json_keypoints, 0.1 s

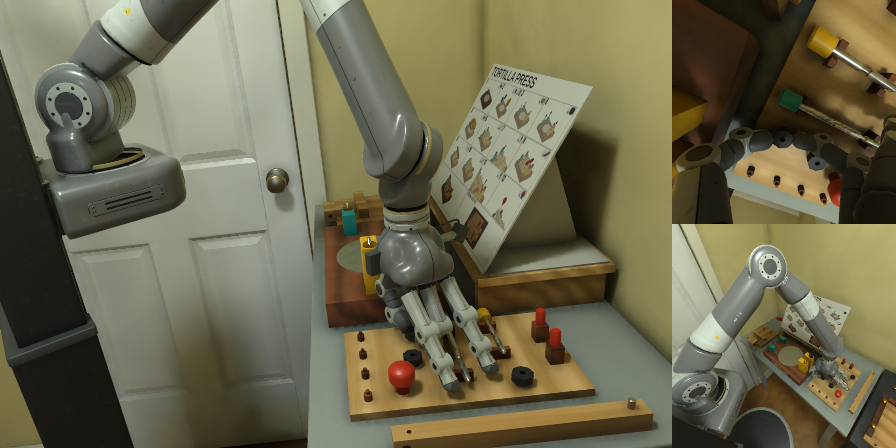R 331 -435 20, 0 0 -100, -16 -99 0, 22, tips 0 -25 159, 30 125 157, 0 20 161, -30 125 157. Base. Camera -100 -926 461, 51 78 -36, 81 -58 -11
{"arm": {"points": [331.4, -435.3, 140.2, 334.9, -414.7, 20.2, 328.1, -456.1, 20.2], "thumb": [0.0, -25.3, 158.6], "index": [30.3, 124.7, 156.9], "middle": [0.0, 20.0, 160.9], "ring": [-30.3, 124.9, 156.8]}, "base": [0.0, 0.0, 0.000]}

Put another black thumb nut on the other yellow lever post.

{"arm": {"points": [331.4, -435.3, 140.1, 333.7, -421.8, 20.1, 329.2, -448.8, 20.2], "thumb": [0.0, -23.4, 156.6], "index": [30.3, 121.2, 159.9], "middle": [0.0, 14.6, 157.8], "ring": [-30.3, 121.9, 159.3]}}
